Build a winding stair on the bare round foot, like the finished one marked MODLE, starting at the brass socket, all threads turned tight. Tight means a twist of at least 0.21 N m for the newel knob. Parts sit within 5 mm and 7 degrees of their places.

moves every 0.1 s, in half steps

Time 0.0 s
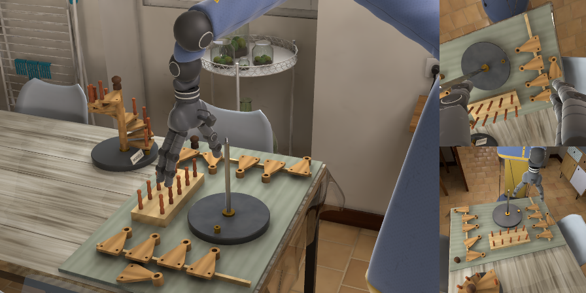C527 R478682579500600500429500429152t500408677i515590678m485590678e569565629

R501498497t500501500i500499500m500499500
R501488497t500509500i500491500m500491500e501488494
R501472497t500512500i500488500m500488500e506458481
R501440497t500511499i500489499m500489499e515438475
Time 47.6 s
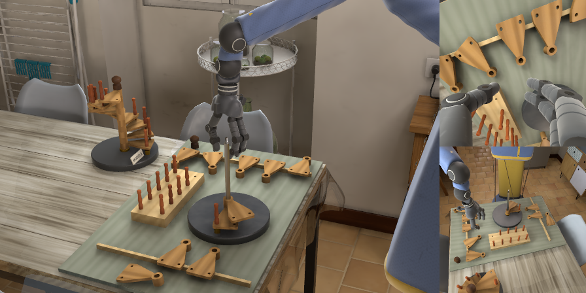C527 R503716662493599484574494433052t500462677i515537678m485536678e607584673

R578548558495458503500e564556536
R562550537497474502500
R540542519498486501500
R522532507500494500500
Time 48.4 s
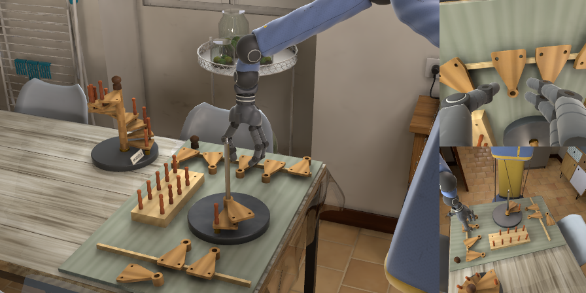C527 R515729669495598481585494447052t500462677i515537678m485536678e618594679

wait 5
R499496496
hold
R501496497
hold
R501498497
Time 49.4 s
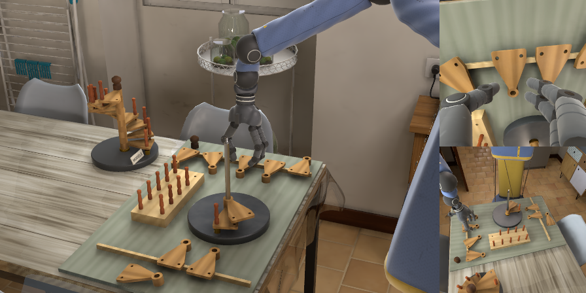C527 R515729669495598481585494447052t500462677i515537678m485536678e618594679

R501506494
R500516493500498500500
R500522493
R499522496
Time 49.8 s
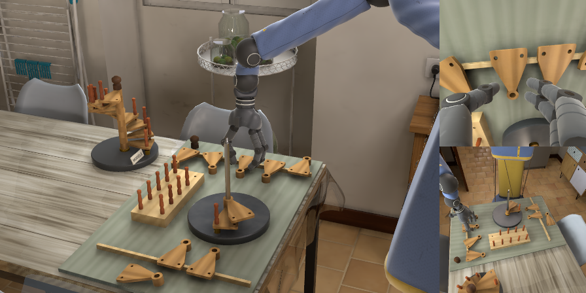C527 R515732668495598481585494448052t500462677i515537678m485536678e617596679

R501516497
R501510497
R501504497
hold
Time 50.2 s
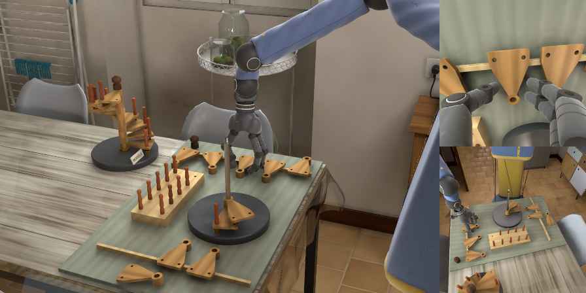C527 R515735668495598481585494448052t500462677i515537678m485536678e616598679

hold
Rt500504500i500496500m500496500
Rt500512500i500488500m500488500
Rt500512500m500488500
Rt500512500i500488500m500488500
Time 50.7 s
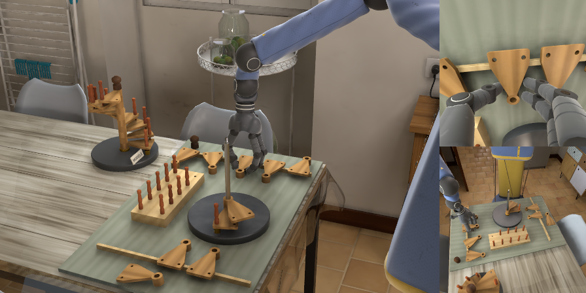C527 R515735668495598481585494448034t500472677i515528678m485527678e616598679

Rt500512500i500488500m500488500
Rt500502499i500499499m500500499
Rt500504497i500497498m500498498
Rt500507496i500494497m500498498
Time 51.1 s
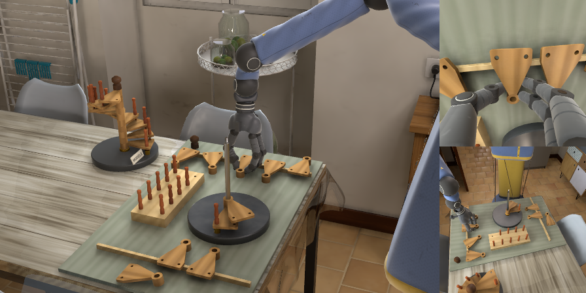C527 R515735668495598481585494448028t500474677i515526678m485523678e616598679

R502494499
R501482497t500507498i500493498m500496499
R501466494500502500500i500492498
R499440481500510500500e512474499
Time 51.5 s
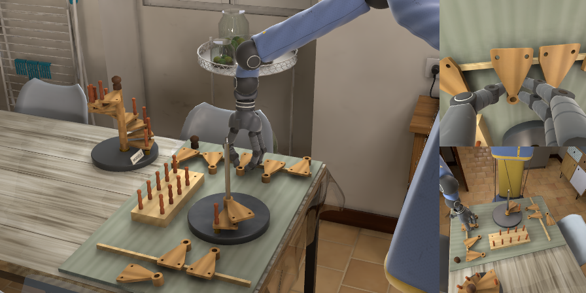C527 R515732668495598481585494448026t500476676i515526678m485522677e617597679

R496416469500520500500e519464499
R493406454500540500500e527466501
R494412441500558500500
R493418437500566500500
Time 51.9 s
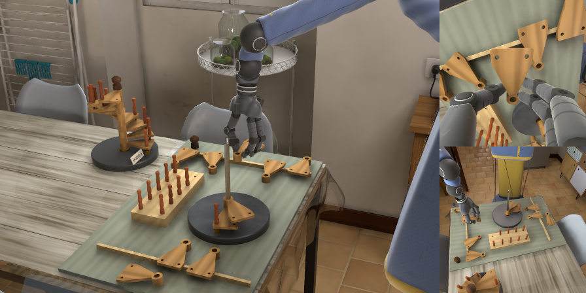C527 R513715660489598483568495427026t500475676i515526678m485522677e624590680

R492420435499570498500
R491424434499570498500
R491424431499570498500e498476494
R491424431499570498500e488468489
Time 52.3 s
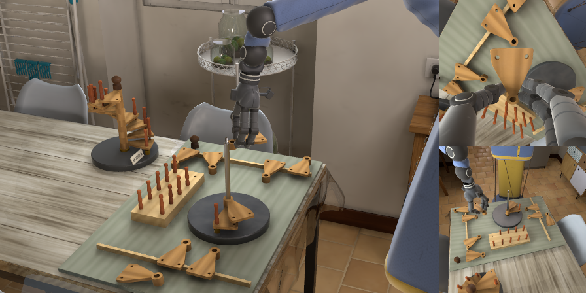C527 R511699647483598491523495403026t500475676i515526678m485522677e627585679

R491426431499570498500e482468488
R491428431499570498500e471466483
R490424429501570497500
R488426430501570497500e453438467
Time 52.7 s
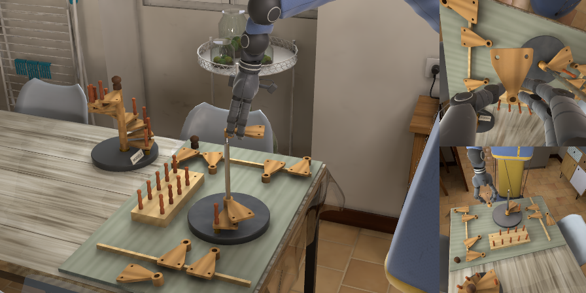C527 R509684633481598500472495404026t500475676i515526678m485522677e621577676

R488426430500566500500e451416454
R490428432500554500500e458402446
R492436440499538498500e466418451
R494452456499520498500e477450467
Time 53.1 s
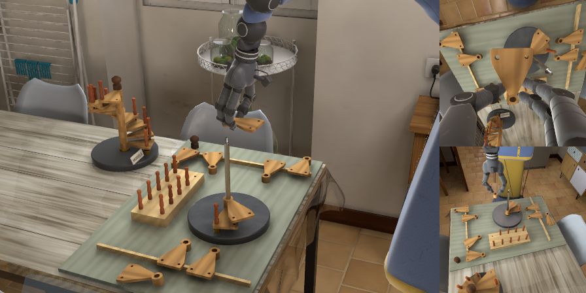C527 R507669620482598507437495422026t500475676i515526678m485522677e612558665

R497468471499508498500
R499480484
R499488488
R500494493500500500500
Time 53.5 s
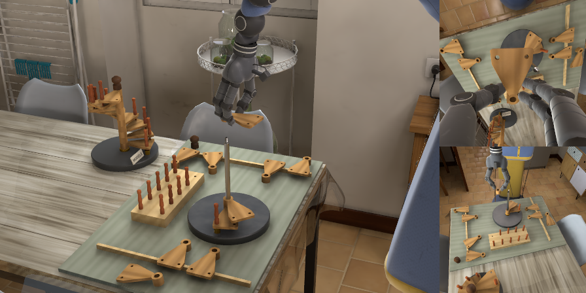C527 R506665616483598508434495425026t500475676i515526678m485522677e610554663

hold
hold
R499496496
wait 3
R501498484
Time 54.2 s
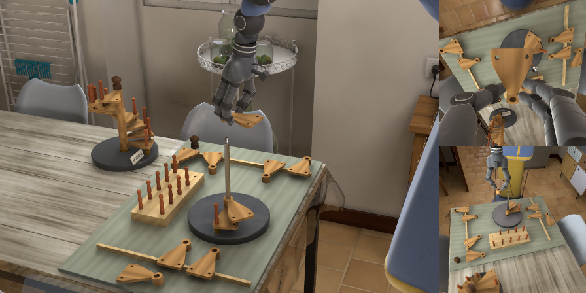C527 R506665616483598508434495425026t500475676i515526678m485522677e610554662

R501498470
R501498446498500501500
R502500428497500502500e474500486
R502502426e474498486
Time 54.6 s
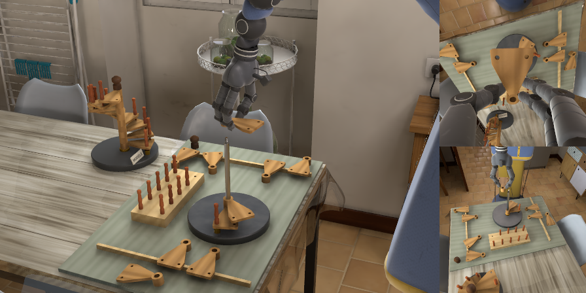C527 R506665606482598507434493425026t500475676i515526678m485522677e606553660

R502504436496500501500e475502488
R501514458
R500524483
R501528494
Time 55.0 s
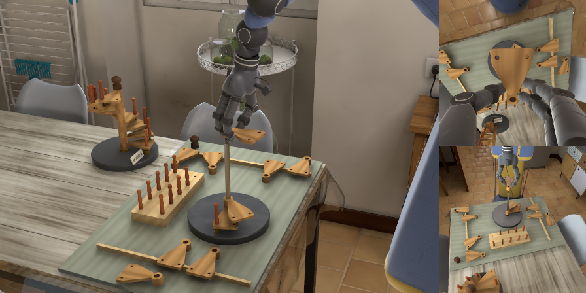C527 R506668597482598505434492425026t500475676i515526678m485522677e601554659

R502524496
R502518496
R501510494
R499508496i500491497m500498500
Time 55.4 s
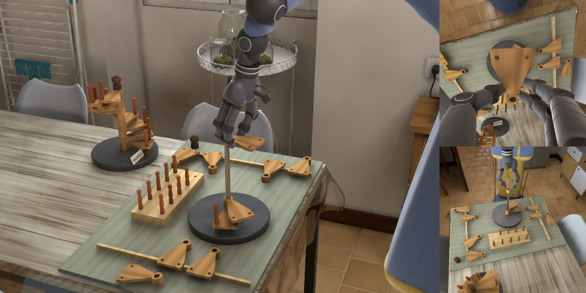C527 R506673597482598505434492425026t500475676i515526678m485522677e600557660

R499508498
hold
R501500497
hold
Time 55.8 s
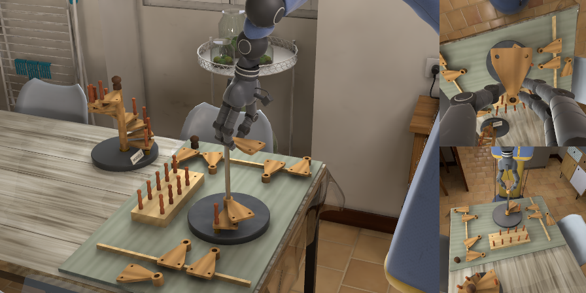C527 R506674597482598505434492425026t500475676i515525678m485522678e599558660

hold
R499500496501500497500
R498504497500500493500
R496508498499500488500
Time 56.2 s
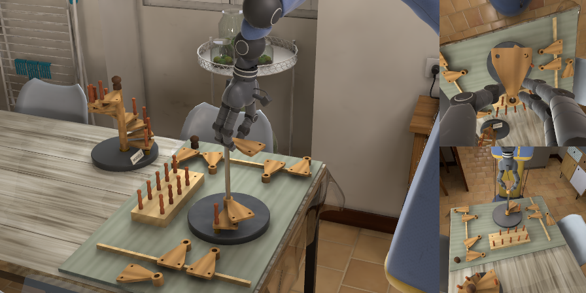C527 R506675597484599505434493425026t500475676i515525678m485522678e598558659

R496508498498500489500
R499504498498500494500
hold
hold
hold
